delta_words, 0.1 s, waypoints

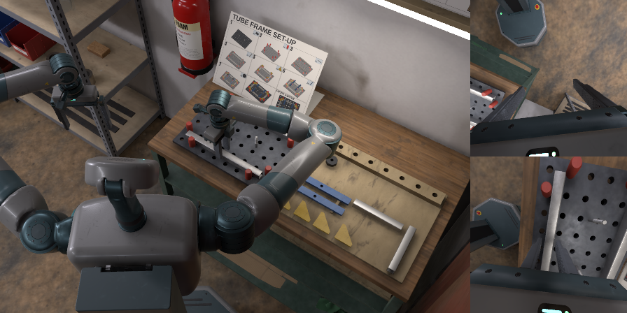R -75 1439 1011, 0 100 0, 57 0 82, 36. L -513 1272 1006, 0 100 0, -100 0 -2, 128. Base. Camera 1510, -2 82 56, 100 2 0

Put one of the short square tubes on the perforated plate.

R right 5 up 29 near 2 tipaway 0 L right 0 tipaway 0 B500500500
